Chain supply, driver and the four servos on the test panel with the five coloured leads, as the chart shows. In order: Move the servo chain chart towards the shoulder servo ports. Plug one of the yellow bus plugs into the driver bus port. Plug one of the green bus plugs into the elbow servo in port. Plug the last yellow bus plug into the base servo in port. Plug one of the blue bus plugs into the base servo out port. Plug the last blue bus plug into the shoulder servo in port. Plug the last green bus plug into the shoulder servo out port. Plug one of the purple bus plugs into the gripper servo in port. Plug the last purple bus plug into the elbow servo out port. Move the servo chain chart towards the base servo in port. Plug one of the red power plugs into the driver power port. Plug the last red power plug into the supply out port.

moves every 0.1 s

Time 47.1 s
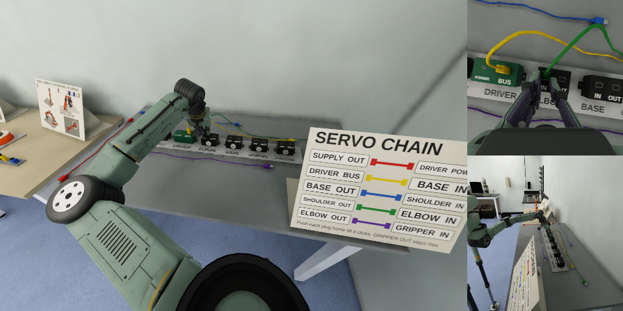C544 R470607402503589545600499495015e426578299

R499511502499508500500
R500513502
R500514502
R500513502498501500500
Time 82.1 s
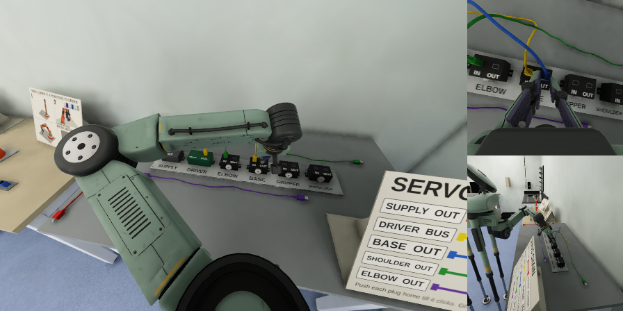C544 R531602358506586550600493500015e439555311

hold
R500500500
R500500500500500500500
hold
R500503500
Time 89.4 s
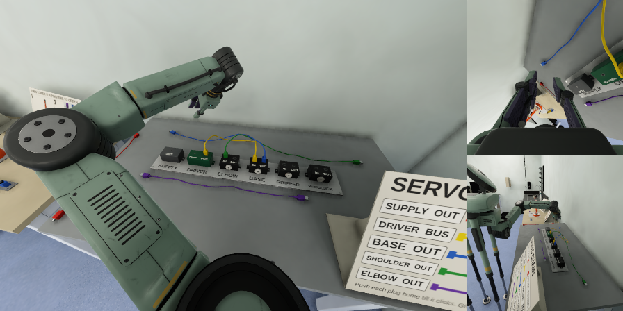C544 R464579399447572545518561423030e438543303

R470517521496509515500e495518506
R472520520495510515500
R474522519495510515500
R475524518495510515500
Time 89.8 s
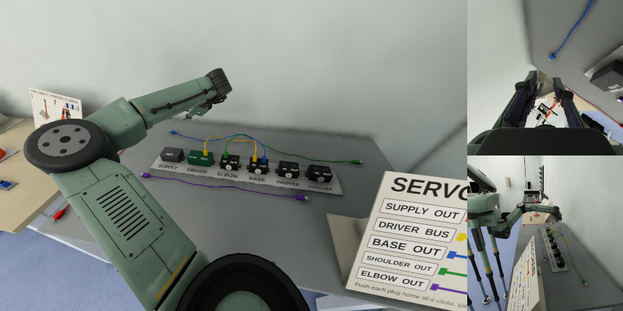C544 R451587407438563547494556417030e436549305

R477528517495510515500
R479531516494510515500
R482533514494510515500e501508505
R485534511494510515500
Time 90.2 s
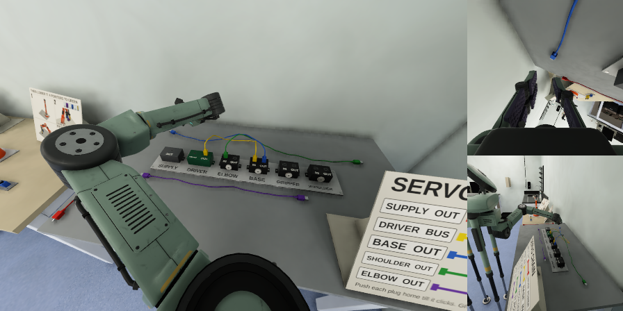C544 R442600414432552551470544415030e436553307

R488533508494511515500
R493528506494511515500
R497518504495508511500
R500508501498504505500
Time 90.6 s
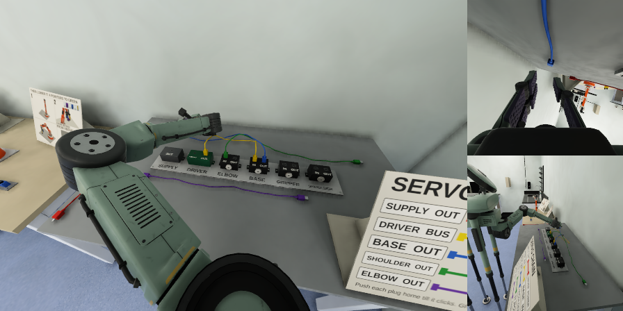C544 R439610416430543556452529417030e436556309

hold
hold
hold
R484508509500499499495
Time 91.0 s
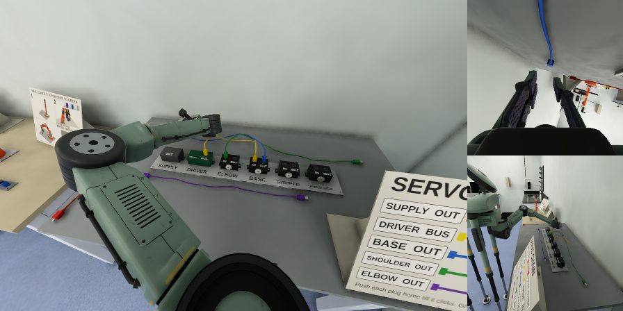C544 R438610417430543557452530418030e436556308

R469516517500498499500
R469519517e500515506
R480516511e500511504
R489513506e500508503
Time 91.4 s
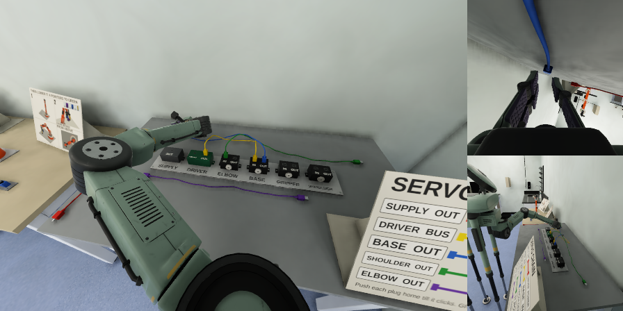C544 R427618423429544555454530417025e436562310

R495512502
R499508501
hold
R500501500
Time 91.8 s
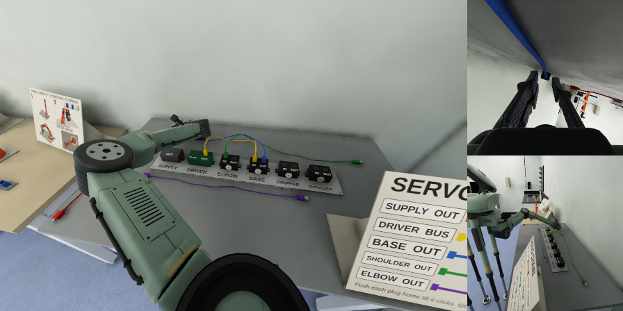C544 R426621423429544555453530417025e436564311

R500501500500500500481
hold
hold
hold
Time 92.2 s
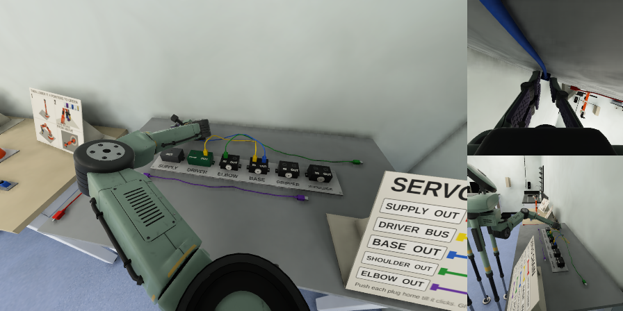C544 R426621423429544555453530417017e436564311

hold
hold
hold
hold
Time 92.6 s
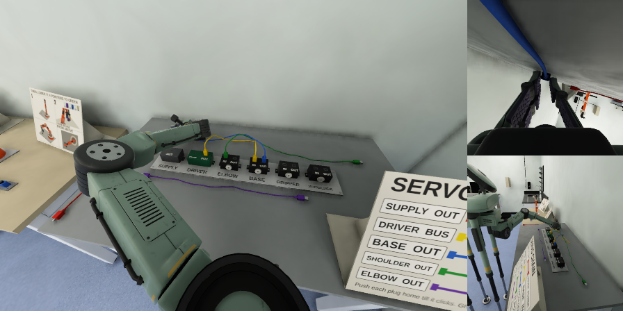C544 R426621423429544555453530417016e436564311

R500499500
R500494500
R500487500
R500476500
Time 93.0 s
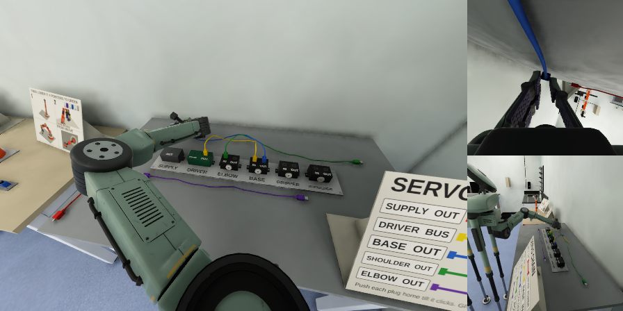C544 R426617423429544555453530417016e436563310

R500469500
R500478500
hold
hold
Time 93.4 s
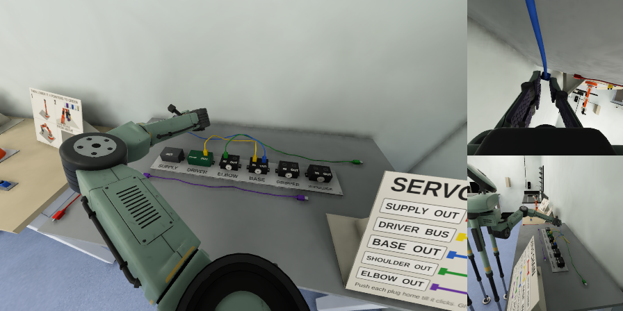C544 R426609423429544555453530417016e436558309

hold
R506486496504495495500
R513473492507491490500e503487498
R521465488508490487500
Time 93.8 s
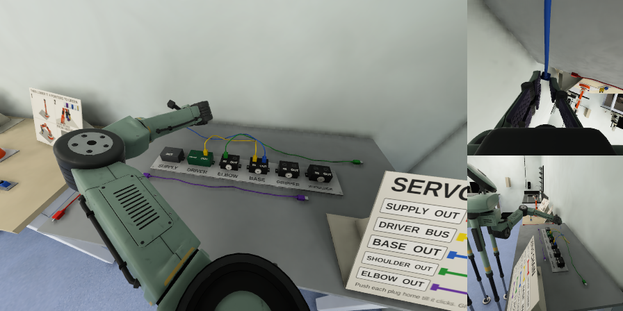C544 R430602421429547553464540416016e436556308

R528464484509490487500
R533468481508490487500e501494498
R536472479508490487500e500502501
R538475477508490487500
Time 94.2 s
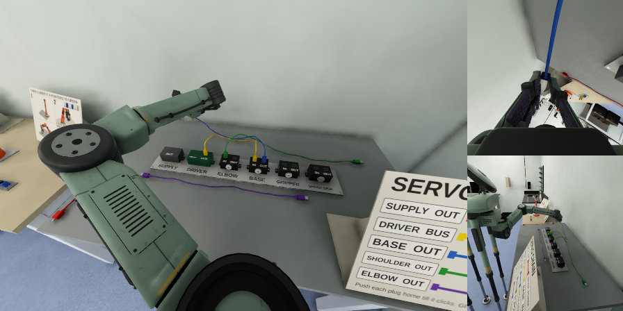C544 R445588412432554549485556418016e436553307

R538479476507490487500
R541481476507490487500
R543484475507490487500e508491505
R544487475507490486500e509488504
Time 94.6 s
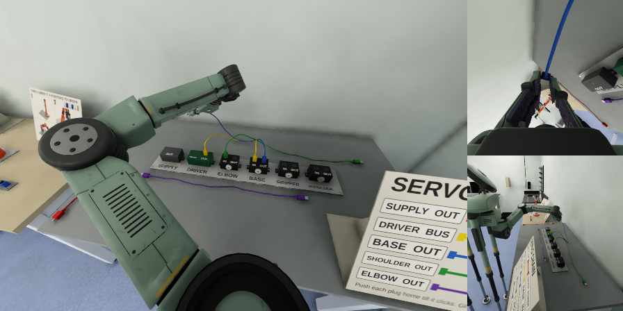C544 R463580401437562547508566425016e438550308

R543488475506490486500e509492506
R544489474506491486500
R545491474506491486500e511495509
R544493475506491487500e512491508
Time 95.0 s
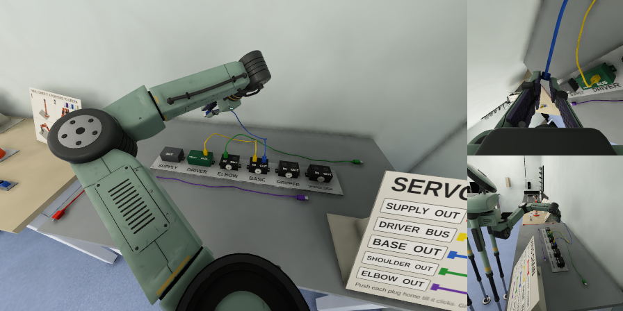C544 R482575390444569545532569435016e442547310

R545494475505491487500e515483505
R545496475505491486500e515485506
R546497474505491486500e515494510
R546498474505491486500e516491509
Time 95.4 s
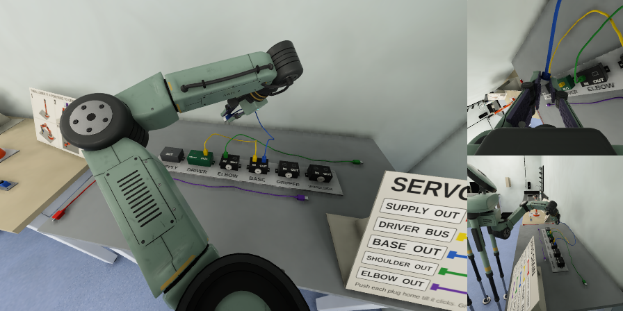C544 R501573379453576545553565446016e448542314

R546499475504491486500e518485506
R547500475504491486500e519489509
R547502475503492486500e519497513
R547504476503492486500e521499514
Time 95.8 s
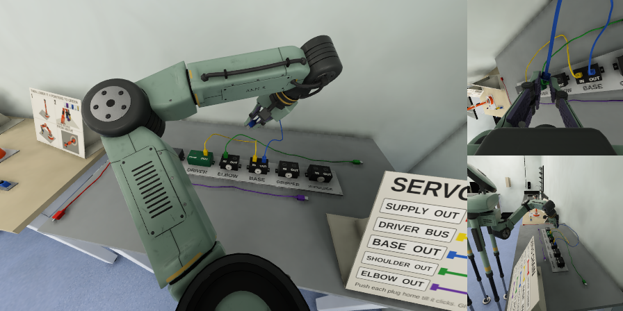C544 R521574368463582544572555458016e456538317

R547504476504491486500
R547506477503491487500
R547508478503491487500
R546510479502491487500e527499513
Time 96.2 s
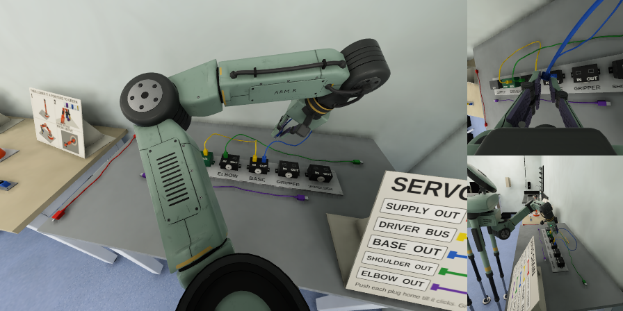C544 R541576358473586544586542472016e467538324

R546512479502491487500e527499512
R545514481502491487500e528501512
R545517483502492487500e529504512
R544521486502491488500e530513516
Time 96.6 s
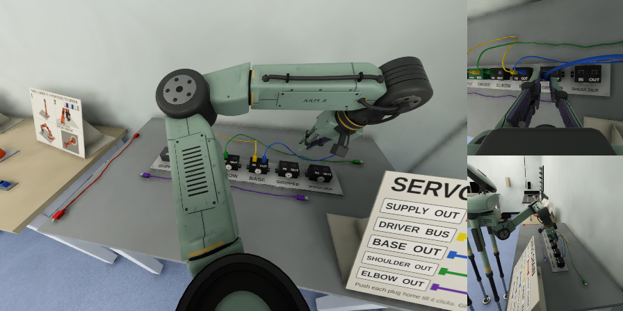C544 R561583350483588544596526486016e480538329

R543526489502491488500e530518517
R538532495502491488500
R532536501502491487500
R522533506502490487500
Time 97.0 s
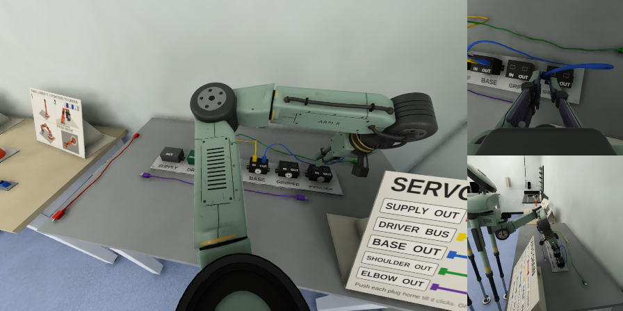C544 R577598348492589545600508501016e492546336

R511525508502491489500
R504514506501495493500
hold
hold
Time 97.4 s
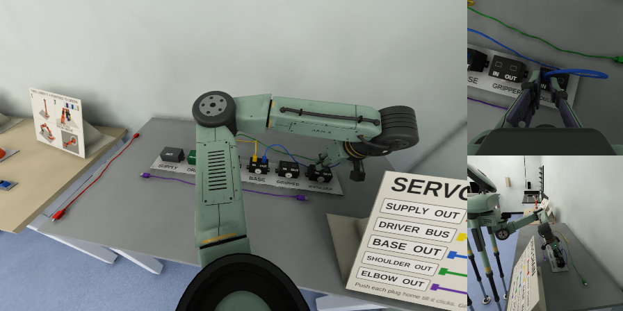C544 R579603350497589545600500508016e492551338

R500500500
R500500500
hold
hold
R501503499500497499500e501499500
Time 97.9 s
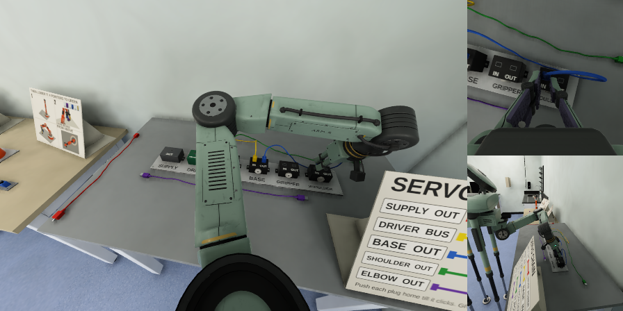C544 R579603350497589545600500507016e492551338

R501507499500495499500e503499500
R501507502500497499500
R500504504
R499503502
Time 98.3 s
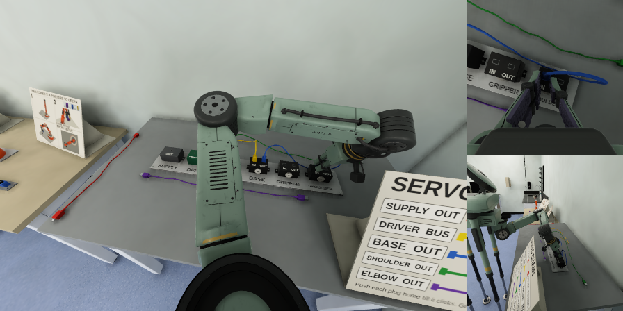C544 R579605351496589545599498512016e492551338

R500503500
R500503500
R500503500
R500504500499502500500
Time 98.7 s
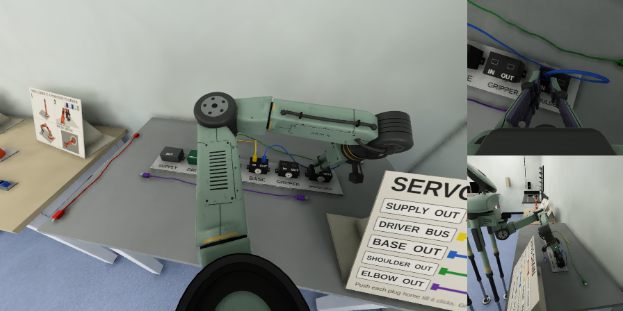C544 R579606351496589545599498512016e492552338

R500504500499504500500
R499504500499505500500
R499503500500505500500
R499501501500504500500
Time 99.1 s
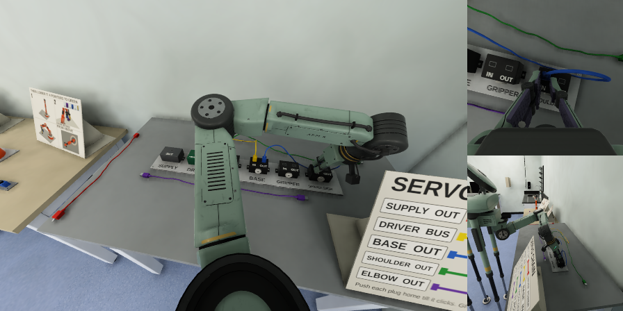C544 R579607351499589545600498505015e490553338

R500501501
hold
hold
R499503501500507500500
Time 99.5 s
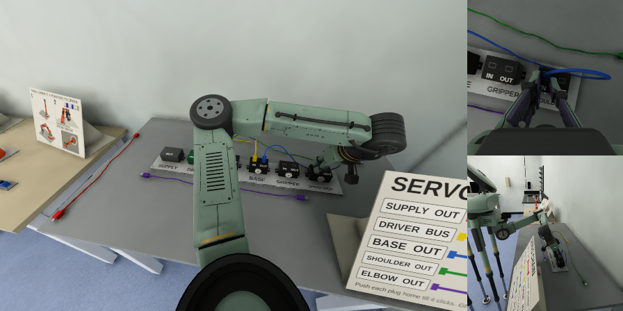C544 R579607351500589545600499503015e490553338

R498504501500513500500
R498507502499511500500
R499510502499507500500
R500512502499504501500
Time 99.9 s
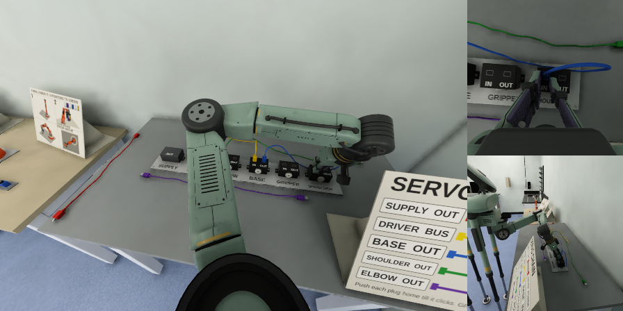C544 R578608351507589545599498488015e485556338

R500513503e498503501
R500510503
hold
R499504502
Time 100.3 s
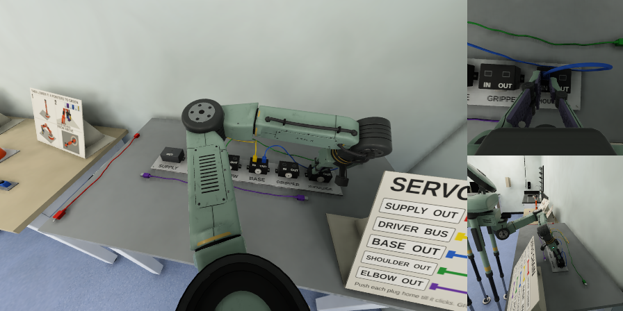C544 R578609351507589545599499488015e485556338

R499499501500500500500
R499498501
hold
hold
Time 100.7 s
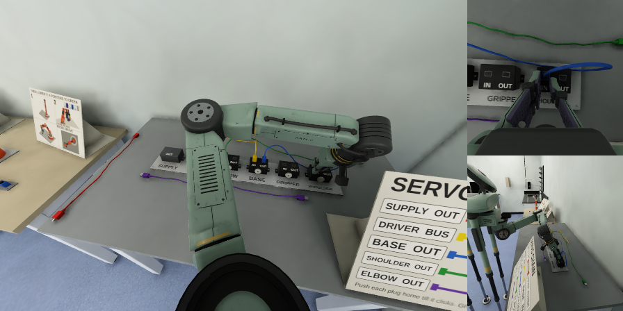C544 R578609350507589544599498487015e484556338

R499498501500501500500
R499498502500503500500
R499501502
R500504502500501500500
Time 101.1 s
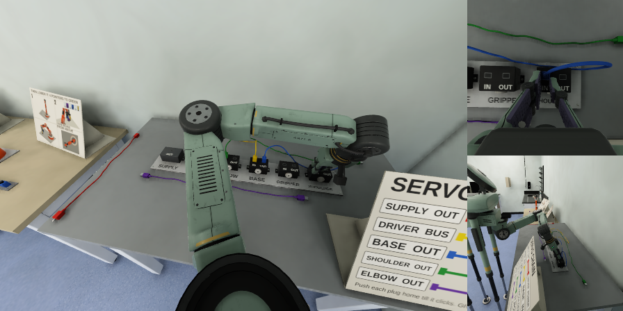C544 R578609351509589544599498484015e483557338

R500508502
R500510503
R500511503499500501500
R500510503
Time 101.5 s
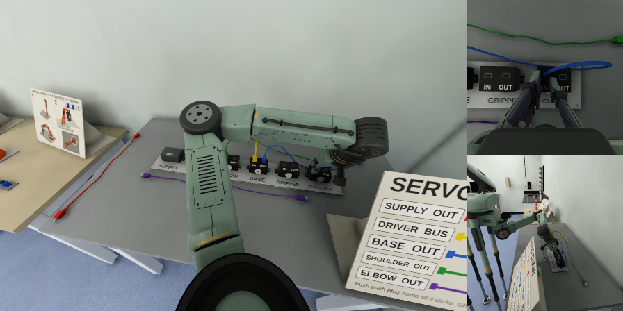C544 R578609351509589545599498484015e484557338

R500504502
R500499501499500500500
R499498501
hold
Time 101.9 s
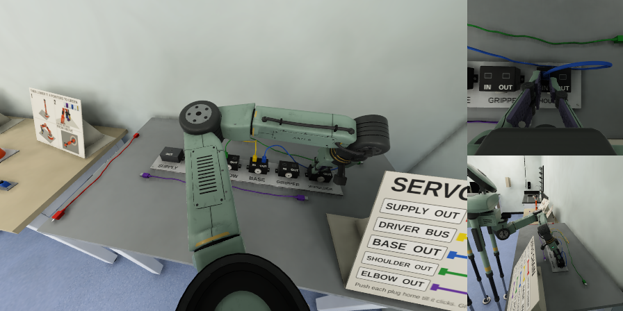C544 R578609350509590544599498484015e483557338

R500498501501499500500
Re501495499
hold
hold
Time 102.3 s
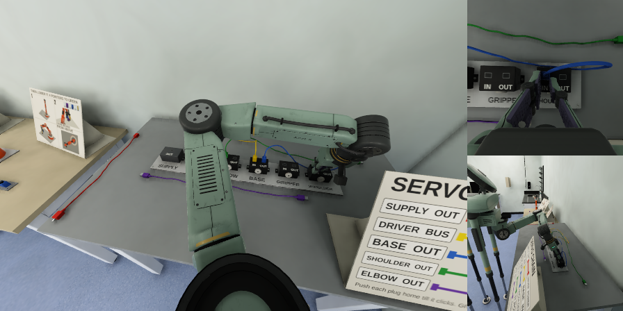C544 R578609351508589544599498484015e483556338

R499498501501500500510
hold
hold
hold
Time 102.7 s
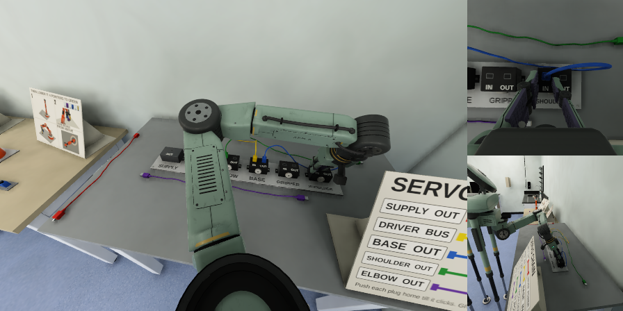C544 R578608351508589545599499484025e483556337

R500497498
R499480491
R497461484e500480493
R497452483e500475491
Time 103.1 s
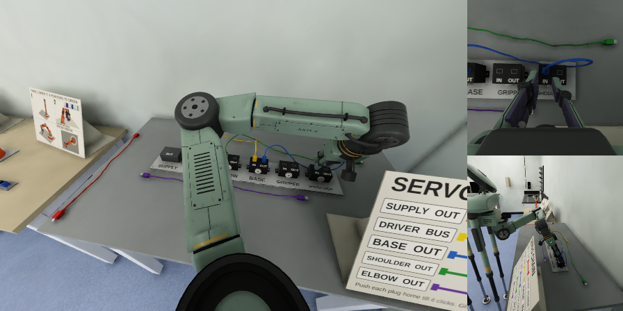C544 R577597346509589545599498484025e483551336

R498452486e502476491
R498451488e503477491
R497454489e503479492
R498471493
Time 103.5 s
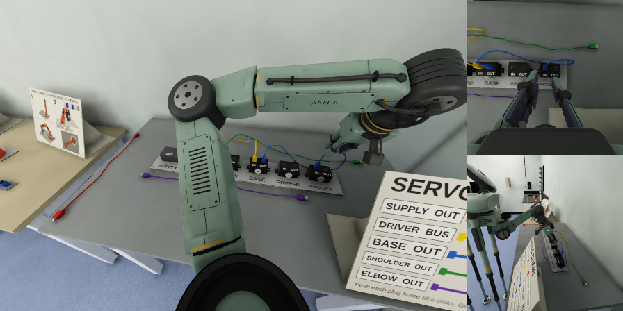C544 R576577341509589545599498484025e484542332

hold
hold
hold
B499500500
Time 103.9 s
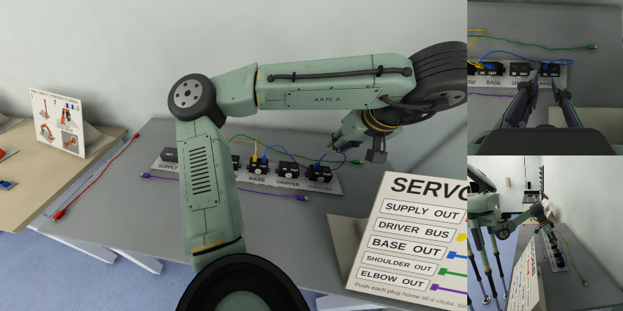C544 R576576341508589545599499484025e484541332

B497504500
B492512500
R499499500 B487521500
B482529500
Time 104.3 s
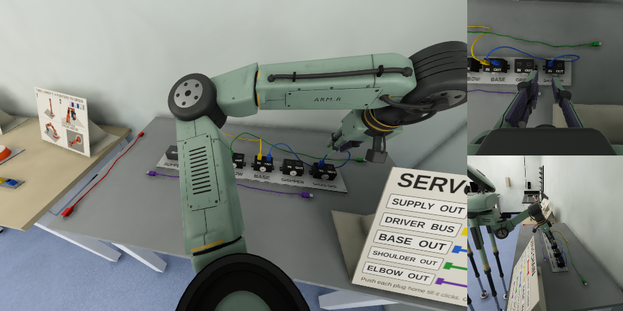C544 R576576341508589545599499484025e486541332

B480533500
B478536500
B478536500
B479534499
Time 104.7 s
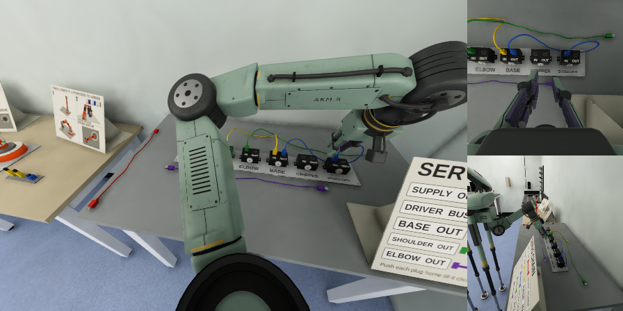C544 R576576341508589545599499484025e486541333

B481530499
B485524500
B490516500
hold
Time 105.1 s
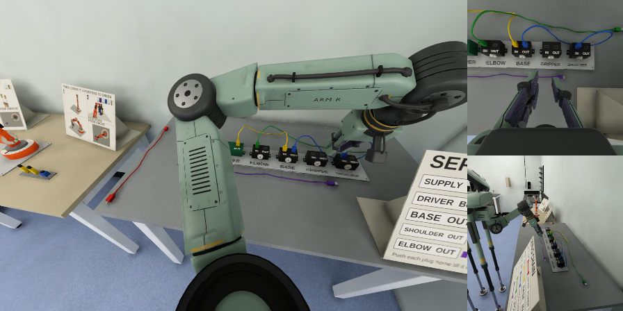C544 R576576341509589545599498484025e485541332

hold
hold
hold
hold
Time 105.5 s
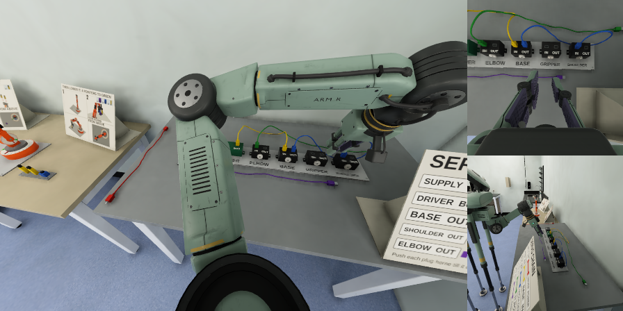C544 R576576341508589545599499484025e484541332

hold
hold
R504496503499496497505
R509492507499493494500
R513492509499492493500
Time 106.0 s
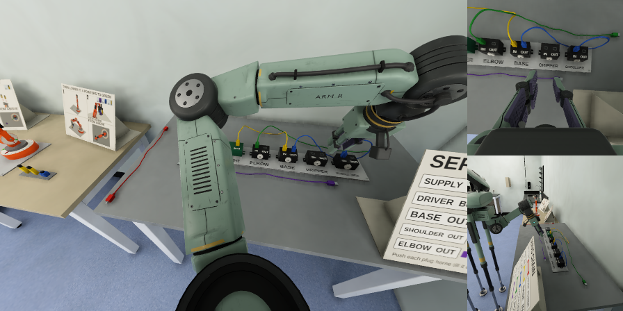C544 R578574342510589544599494490030e485541332

R515493511498492493500
R516494513498492492500
R516496513498492492500
R516497512498493492500
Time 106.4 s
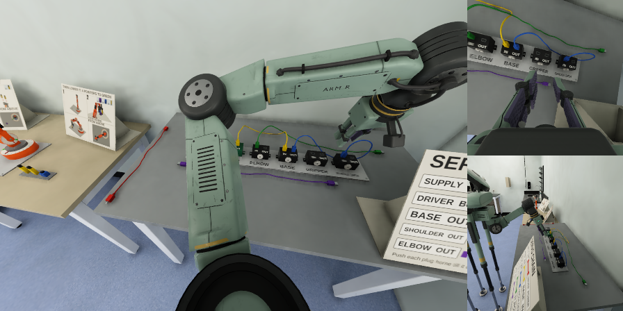C544 R585572348514589543598483503030e489541333

R517498512498493492500
R517499513498493491500
R517499513498493491500e506503502
R517499513497493491500
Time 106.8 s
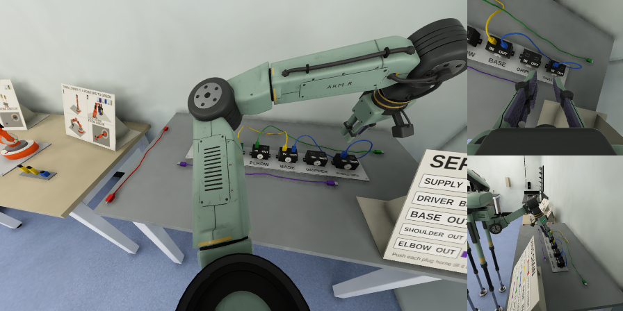C544 R592571353521589541595471514030e493543335

R517500513497493491500
R517501513496494491500
R517502513496494491500
R517502513496494491500
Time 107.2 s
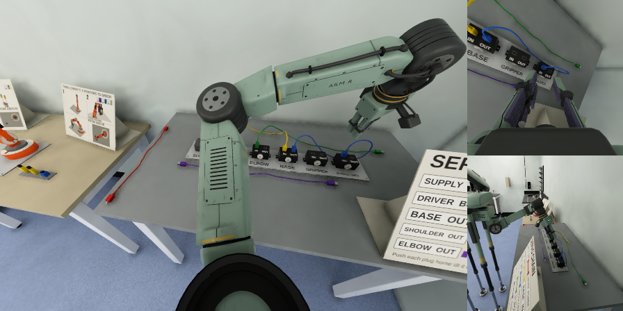C544 R600571359529588538588460525030e497547336

R517502513495494491500
R517503512494494490500
R517504512494495490500
R517504513494495491500e506511504
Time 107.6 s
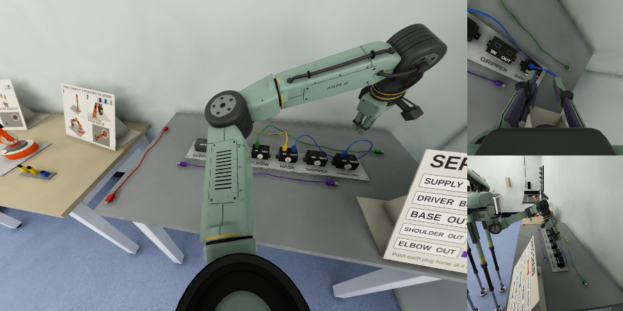C544 R607573364538586533579451537030e500552339

R517504512494495491500e506509503
R517505512493494491500
R516506512492494491500
R516506512492495491500
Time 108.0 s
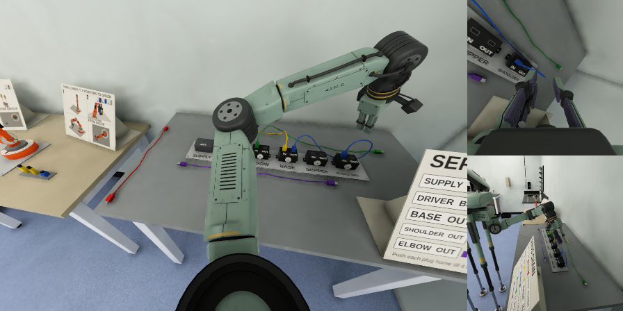C544 R615575370546584527569447549030e503557340

R516506511491495491500
R516507511490495491500
R516509511490495491500
R516509511490495492500
